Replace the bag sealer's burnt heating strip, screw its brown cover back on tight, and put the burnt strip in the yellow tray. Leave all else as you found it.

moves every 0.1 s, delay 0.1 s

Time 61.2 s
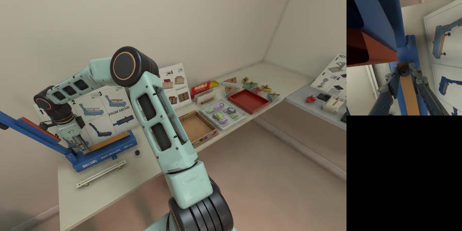C542 R396641350498600498424500565024e479540338

R501500501502440502500
R501500501502441502500e509513514
R501500501502440502500
R501500501502440501500
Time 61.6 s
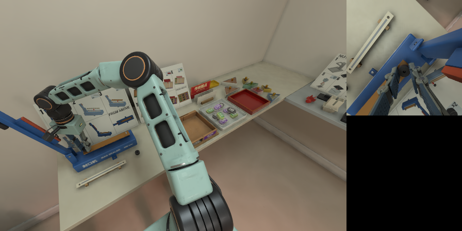C542 R396641350498600498400498492024e481544342

R501500501502441501500
R500500501501440501500e506516512
R500500501501454501500
R500500500501477501500
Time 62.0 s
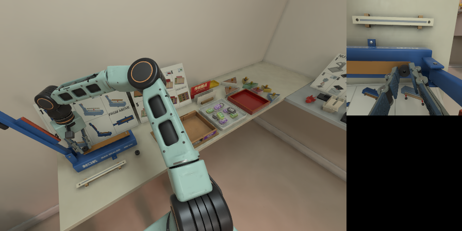C542 R396641350498600498447497415024e484552347

hold
hold
R500500500500501500510
R500500500500500500509
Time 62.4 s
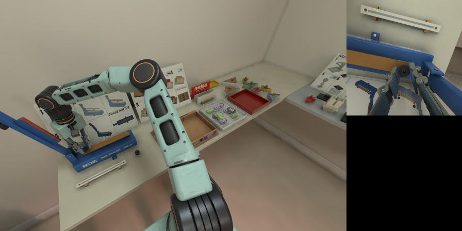C542 R396641350497600498452497412025e484552348

hold
R500500500
R500500500500505500500
R500500500499525499500
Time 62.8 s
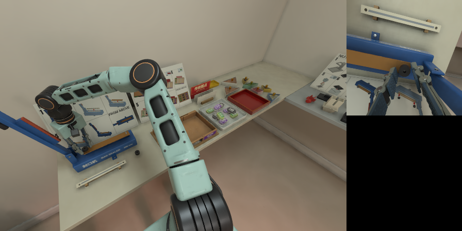C542 R396641350497600498451497413033e484552348

R500500499499547499500e496490492
R500500500499558499500
R500500500498560499500
R500499500498561500500
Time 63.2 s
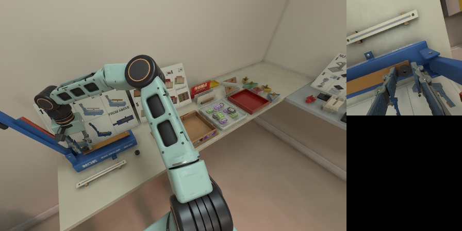C542 R396641350498600498403497474033e482546343

R499499500498560500500e495487489
R500500500498560499500
R500500500498560499500
R500499500499560499500
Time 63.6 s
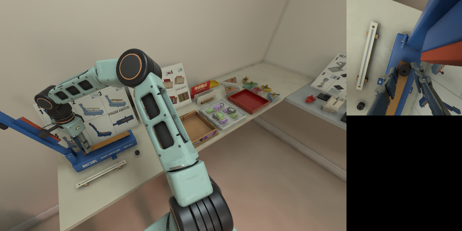C542 R396641350497600498413499550033e480542339

R500500500498561499500e493489487
R500500500498560499500
R500500501498559499500
R500499500498560499500
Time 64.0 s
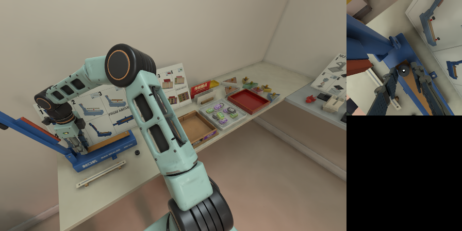C542 R396641350497600498497502600033e476535331

R500500500498560499500e493492487
R500500500499560499500
R500500500499559499500
R499500500498560500500
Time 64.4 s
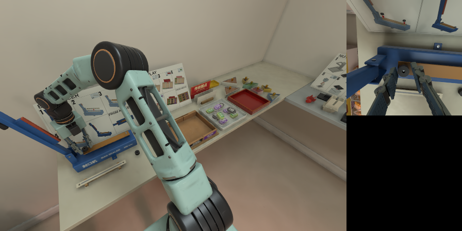C542 R396641350498600498568503573033e473533327

R500500500498556500467e494495489
R500500500499535499500
R500500500500513500500
hold
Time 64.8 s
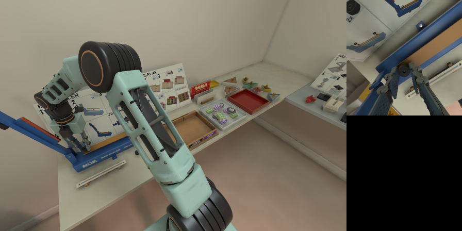C542 R396641350497600498599503516024e470531322

hold
hold
R500500500500495500500
R500500500501475500500
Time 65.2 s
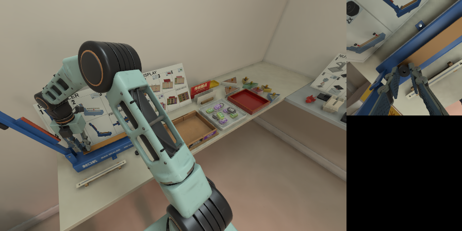C542 R396641350497600498598503517023e470530322

R500500500501453500500
R500500500502442501500
R501500500502440501500
R501500500502440501500e510509517
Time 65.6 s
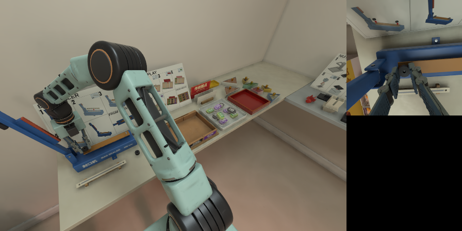C542 R396641350497600498556503582023e473533327

R501500500502439500500
R501500500502440501500
R501500500502440501500
R501500501502440501500
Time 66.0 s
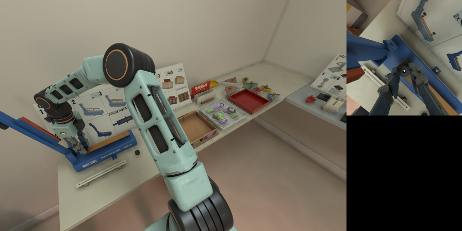C542 R396641350497600498481502598023e477536332

R501500501503440501500e509512515
R501500501503440501500
R501500501503439502500
R501500501502440502500
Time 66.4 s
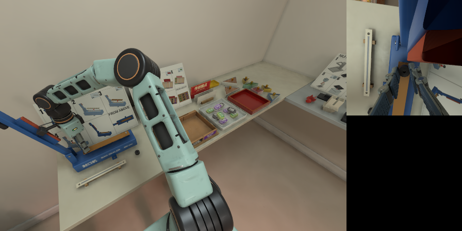C542 R396641349498600498411499546023e479541338

R501500501502440502500
R501499501502440502500e508514514
R501498501502440502500
R500498501502440501500
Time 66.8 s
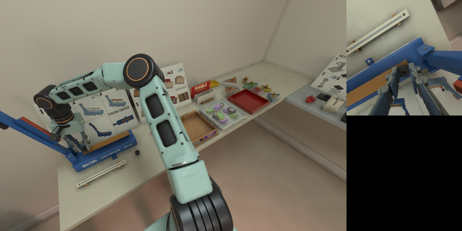C542 R396640350497600498414497449023e483548345

R500498500502445501500
R500499500501465500500
R500500500500488500500
R500500500500498500500
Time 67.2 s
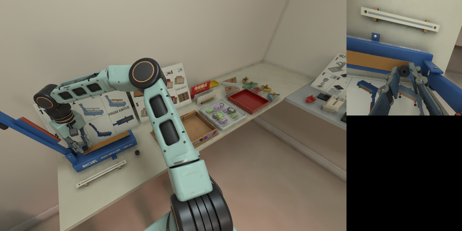C542 R396640350498600498452497413023e484551347

hold
R500499500
R500495500500502500500
R503490500500507500500e504495499
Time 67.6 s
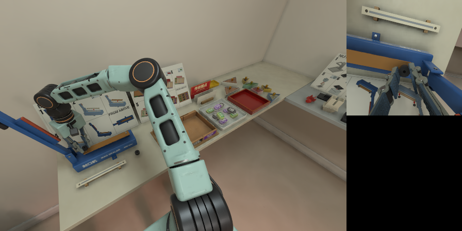C542 R396639350497600498451497413023e484551347

R515490501500525499500e513487498
R529495502499544499500
R543501502499553499500
R553506503498554499500
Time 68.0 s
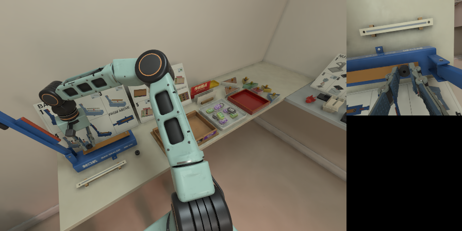C542 R407637350498600500412498452023e493541344

R559509503498555499500
R560511503499555498500e535471481
R558514503499555498500
R553520503499554498500
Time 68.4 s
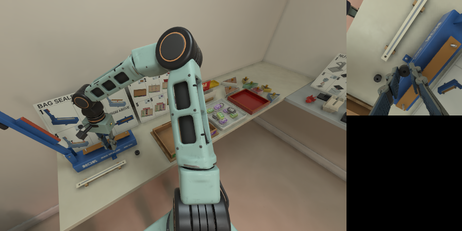C542 R430641352498600500402498522023e506530339

R538531502499553499500
R520540501500547499500
R508539501500529499500
R502531500
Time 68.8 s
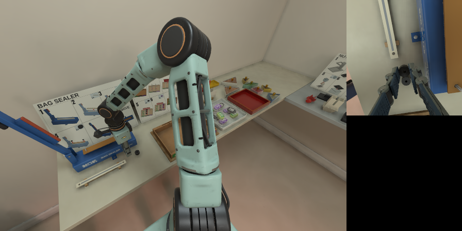C542 R444655352500600500442500582023e508525333

R501518500
R500508500
R500502500
R500502500500500500500
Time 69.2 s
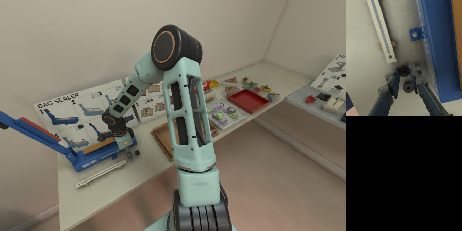C542 R444662353500600500445500584023e503528337

hold
hold
R500502500500500500513
hold
hold
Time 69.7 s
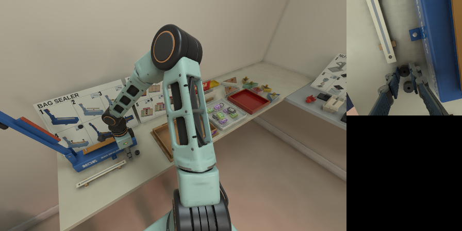C542 R444662352500600500446500584026e504528336

hold
hold
hold
R500495500500500500508
R500487500
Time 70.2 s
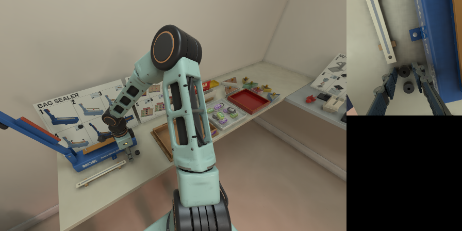C542 R444662352500600500445500584036e503529336

R499476501e510490492
R498465501e513487488
R490459506e508488488
R476459513e498496495
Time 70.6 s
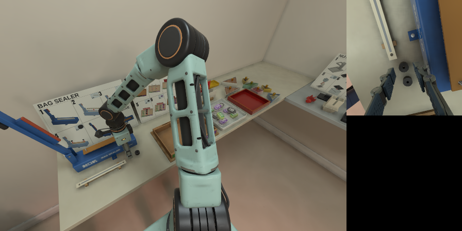C542 R444652353500600500445499584045e507524332

R463466520e487506505
R458478522e478516513
R460487521e475519515
R466494518
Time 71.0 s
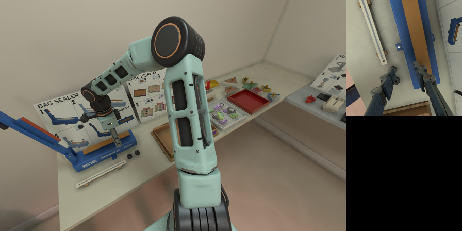C542 R430638360500600500445500584045e503526333

R477500512
R490505505
R497506502
hold
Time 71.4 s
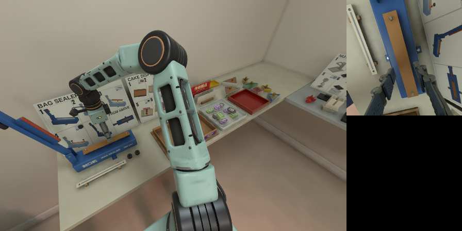C542 R420637365500600499445501584045e496532337

R500501500
hold
hold
R500505500
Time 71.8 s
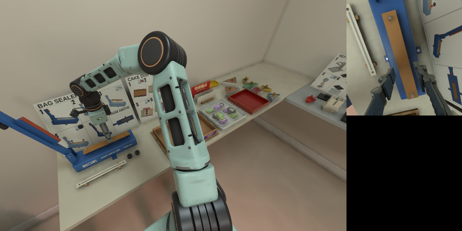C542 R420638365500600500445500584045e496532338

R500511500
R500515499
R500514499
R500509500
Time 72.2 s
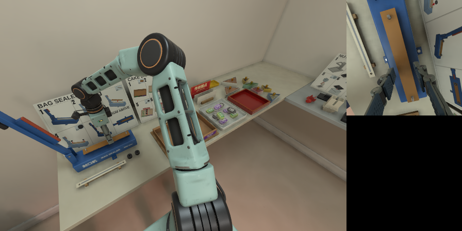C542 R420642365500600500445500584045e495533339

R499504500500500500460
R499501500500500500460
R500500500500500500460
R500500500500500500468
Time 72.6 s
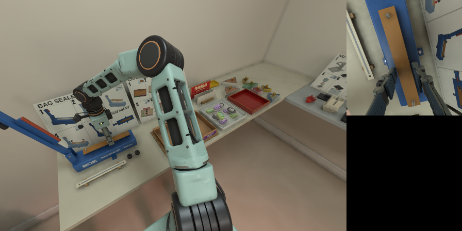C542 R420644365500600500445500584032e494534339

hold
hold
hold
hold
R500495500
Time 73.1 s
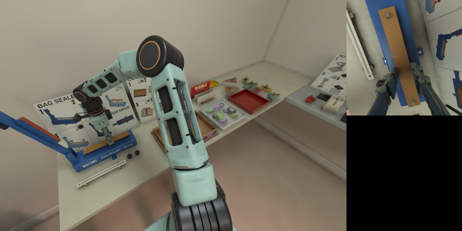C542 R420644365500600500446500584031e494534339

R501490500
R502480499
R506473497
R521476489
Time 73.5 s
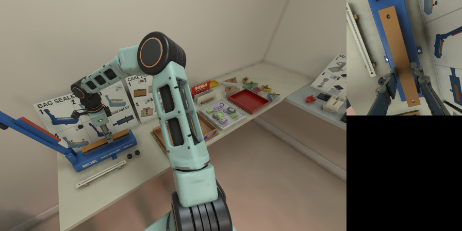C542 R420638365500600500445500584031e495532338

R538486480e531474481
R550497475e536473477
R554506473e534475474
R555510472e531478471
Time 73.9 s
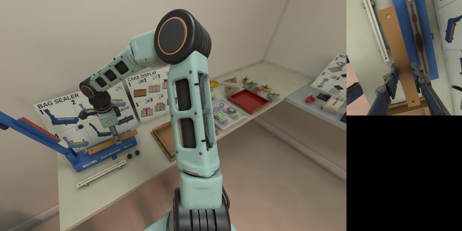C542 R437634356499600501445499584031e507522329

R553512473e526481472
R549522475e519487479
R541533479e510496493
R525543487e498508513
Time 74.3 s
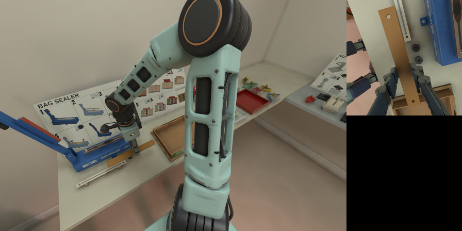C542 R459642346499600500446499584031e518513318

R510547495e487517527
R501541499e483518527
R500531499e484514520
R500517500e489508511
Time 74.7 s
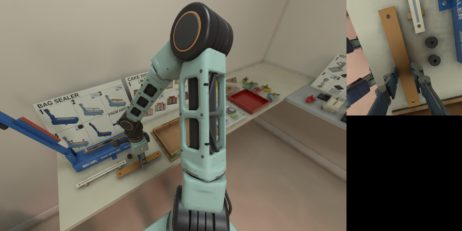C542 R463661343500600499445500584031e513520328

R500509500e494504505
Re498502501
hold
hold
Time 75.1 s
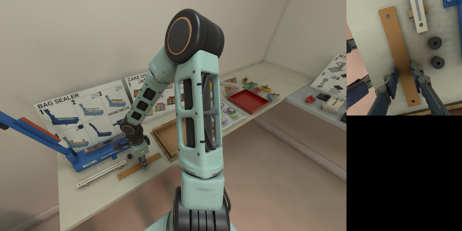C542 R463663343500600500445500584031e512521329

hold
R500503501500500500512
hold
hold
hold
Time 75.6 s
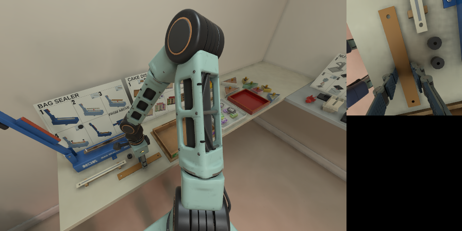C542 R463663343500600500445500584041e512521329

R500498500500500500490
R500490500
R500477500501500500490
R500466500
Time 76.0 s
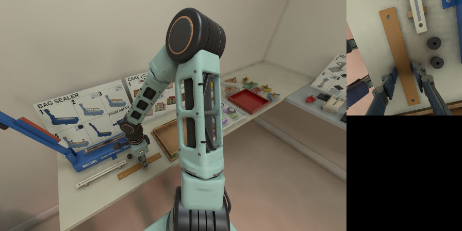C542 R463661343500600500446500584035e513520328

R492461504
R479460511
R466467518
R457480522
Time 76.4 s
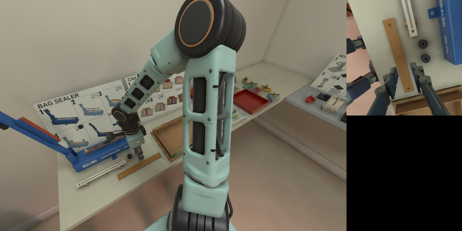C542 R459645345500600501446499584033e517514319

R451489525
R450491525e476523529
R451492525
R454493524
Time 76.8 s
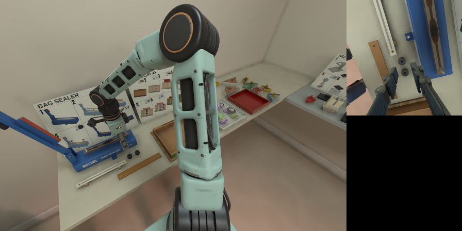C542 R440639355501600500445500584033e508521329

R459496521
R468500516
R479503510
R490506505
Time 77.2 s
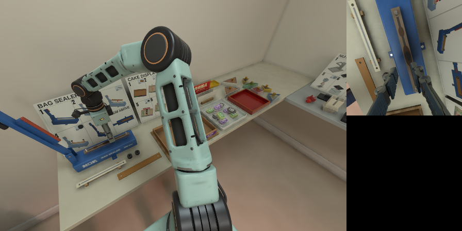C542 R421637364501600500445501584033e495531337

R498506502
hold
hold
hold
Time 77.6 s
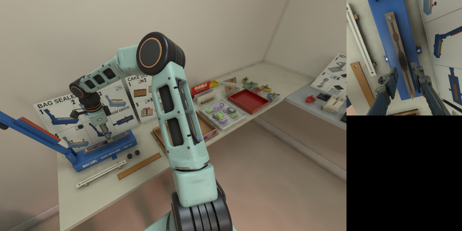C542 R420639365500600500445500584033e495532338

R500505500
R500510500
R499514500
R499515500
